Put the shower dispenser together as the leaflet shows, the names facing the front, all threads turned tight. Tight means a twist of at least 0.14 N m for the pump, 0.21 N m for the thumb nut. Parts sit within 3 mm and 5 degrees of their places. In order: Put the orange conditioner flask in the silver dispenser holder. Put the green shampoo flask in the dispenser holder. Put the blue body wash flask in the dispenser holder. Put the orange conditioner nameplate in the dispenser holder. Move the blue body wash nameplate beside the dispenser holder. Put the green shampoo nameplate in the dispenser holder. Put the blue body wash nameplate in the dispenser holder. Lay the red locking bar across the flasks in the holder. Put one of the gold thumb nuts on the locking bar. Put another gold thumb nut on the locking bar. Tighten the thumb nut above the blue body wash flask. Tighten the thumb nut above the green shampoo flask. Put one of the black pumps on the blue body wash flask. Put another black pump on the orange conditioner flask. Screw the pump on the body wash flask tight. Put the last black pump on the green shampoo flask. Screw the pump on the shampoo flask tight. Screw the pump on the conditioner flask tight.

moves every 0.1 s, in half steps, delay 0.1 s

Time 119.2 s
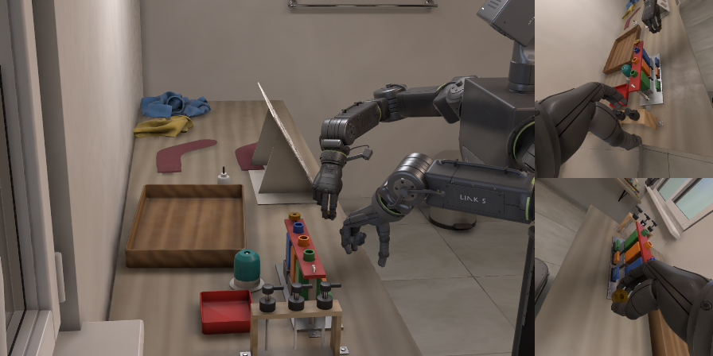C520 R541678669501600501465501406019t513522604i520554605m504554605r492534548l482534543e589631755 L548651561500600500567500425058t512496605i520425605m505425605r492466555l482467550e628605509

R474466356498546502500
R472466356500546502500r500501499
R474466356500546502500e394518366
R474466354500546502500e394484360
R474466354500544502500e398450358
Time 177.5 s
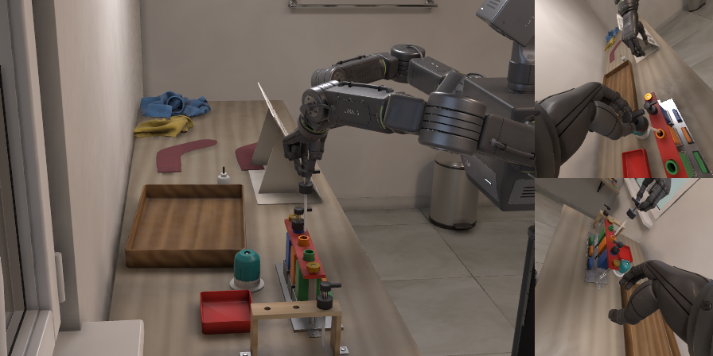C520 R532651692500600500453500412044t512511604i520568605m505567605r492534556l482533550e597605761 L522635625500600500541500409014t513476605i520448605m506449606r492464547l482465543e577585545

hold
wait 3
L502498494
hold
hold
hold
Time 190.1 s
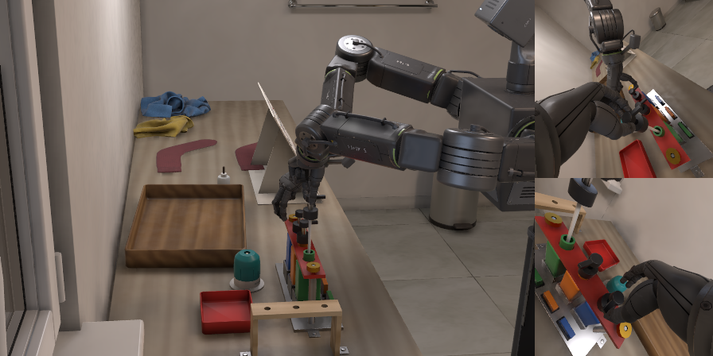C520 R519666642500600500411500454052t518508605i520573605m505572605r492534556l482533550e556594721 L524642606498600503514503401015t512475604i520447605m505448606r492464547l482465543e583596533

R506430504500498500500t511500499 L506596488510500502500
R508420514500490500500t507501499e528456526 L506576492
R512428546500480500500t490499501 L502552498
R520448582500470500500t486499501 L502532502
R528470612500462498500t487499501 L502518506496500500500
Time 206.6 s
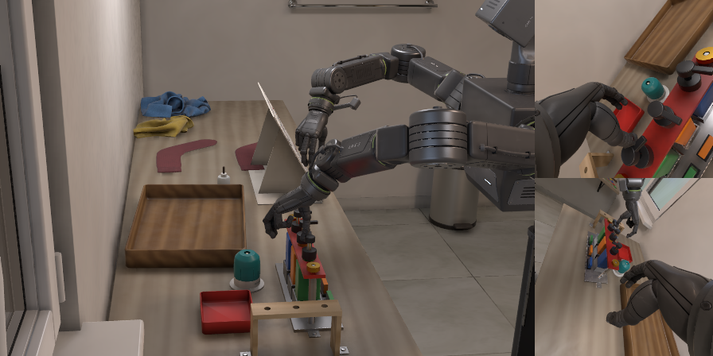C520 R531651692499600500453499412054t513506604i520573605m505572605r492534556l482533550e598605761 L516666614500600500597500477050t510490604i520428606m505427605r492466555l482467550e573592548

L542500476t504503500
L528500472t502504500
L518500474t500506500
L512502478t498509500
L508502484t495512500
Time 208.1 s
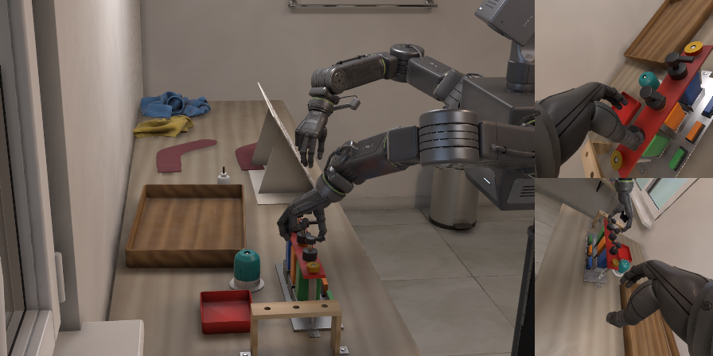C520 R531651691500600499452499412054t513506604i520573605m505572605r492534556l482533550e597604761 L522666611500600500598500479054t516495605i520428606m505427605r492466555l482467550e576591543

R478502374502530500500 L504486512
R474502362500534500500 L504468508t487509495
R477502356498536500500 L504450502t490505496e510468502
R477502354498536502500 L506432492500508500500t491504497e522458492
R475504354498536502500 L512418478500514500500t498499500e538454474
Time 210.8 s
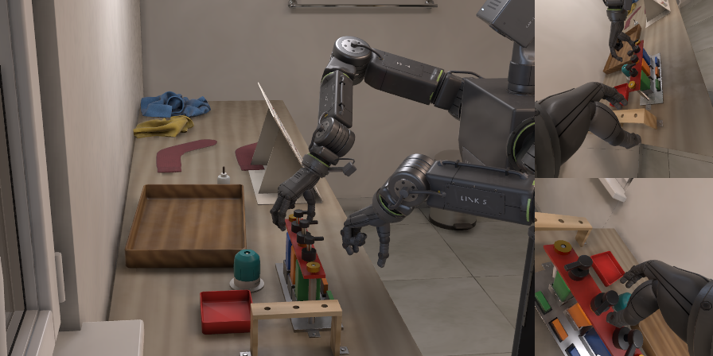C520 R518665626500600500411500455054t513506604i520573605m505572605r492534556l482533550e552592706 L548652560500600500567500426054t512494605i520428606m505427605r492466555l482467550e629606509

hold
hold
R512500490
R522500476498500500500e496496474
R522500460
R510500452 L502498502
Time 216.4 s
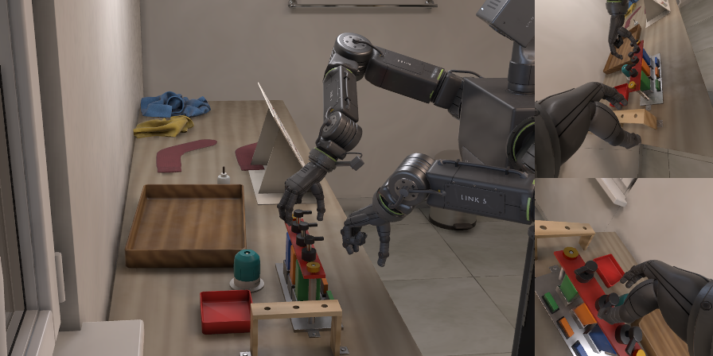C520 R521660625500600500411500454056t528504604i520573605m505572605r492534556l482533550e553589706 L548651560500600500567500426054t512494605i520428606m505427605r492466555l482467550e629605509

R516446594500474500500t488501501
R522472626500468500500t488501500
R523490640500466500500t493501500e571516640
R524498644500464500500e582526636
R526502644500464498500e592536632
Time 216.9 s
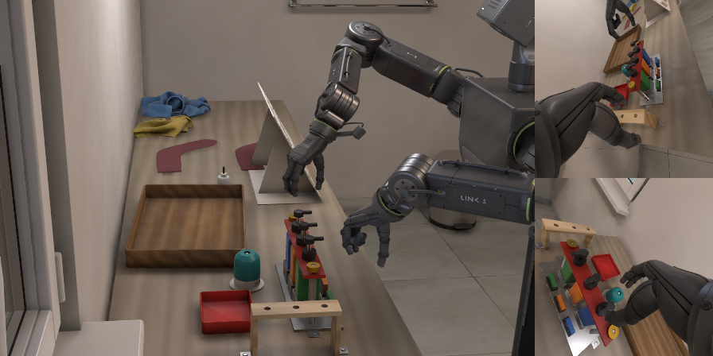C520 R524650642499600500420499440054t514506604i520573605m505572605r492534556l482533550e562586727 L548651561500600500567500426054t512494605i520428606m505427605r492466555l482467550e628605509

R526502644500464498500e600546624
R526504646500464500500e606556612
R526504646500464500500
R526504644500464500500
R524504634500466500500
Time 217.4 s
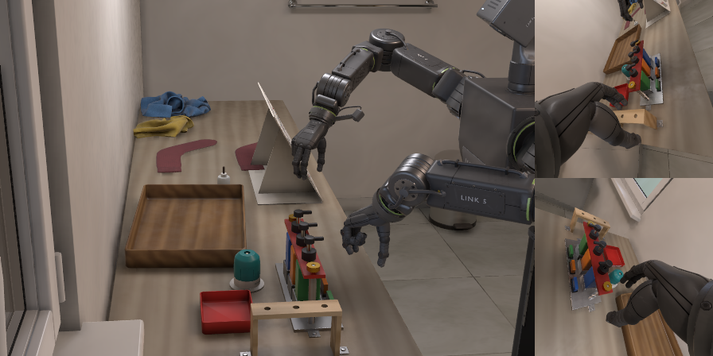C520 R528650671500600499437499422054t513506604i520573605m505572605r492534556l482533550e582595752 L548651561500600500567501426054t512494605i520428606m505427605r492466555l482467550e628605509

R522504618500470498500
R516502584502478498500
R510500548
hold
hold
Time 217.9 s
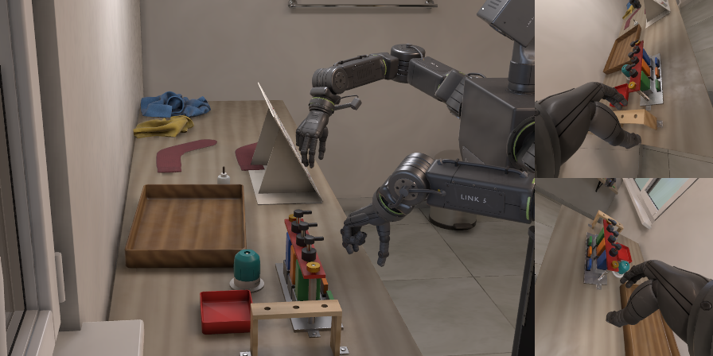C520 R532651692500600499453499412054t513506604i520573605m505572605r492534556l482533550e597605761 L548651561500600500567500426054t512494605i520428606m505427605r492466555l482467550e628605509

R502500502500500500500
hold
hold
hold
hold
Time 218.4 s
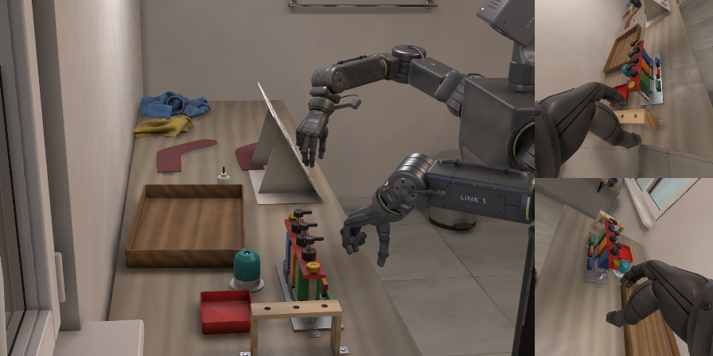C520 R532651692500600500453500412054t513506604i520573605m505572605r492534556l482533550e598605762 L548651561500600500567500426054t512494605i520428606m505427605r492466555l482467550e628605509

hold
hold
hold
hold
hold
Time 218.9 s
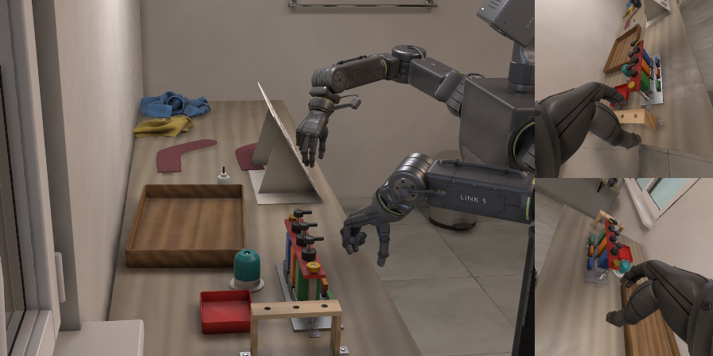C520 R532651692500600500453500412054t513506604i520573605m505572605r492534556l482533550e598605762 L548651561500600500567500426054t512494605i520428606m505427605r492466555l482467550e628605509

hold
hold
hold
hold
hold
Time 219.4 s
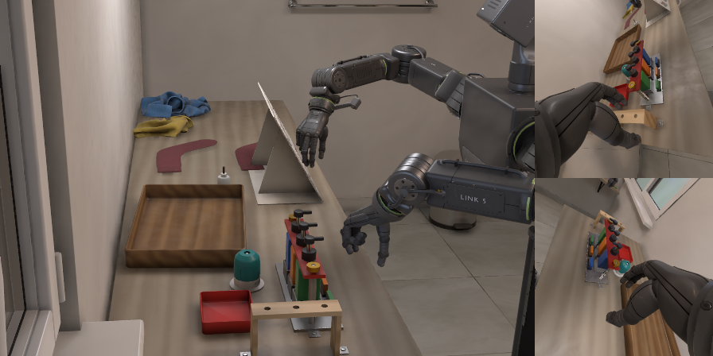C520 R532651692500600500453500412054t513506604i520573605m505572605r492534556l482533550e598605762 L548651561500600500567500426054t512494605i520428606m505427605r492466555l482467550e628605509

done
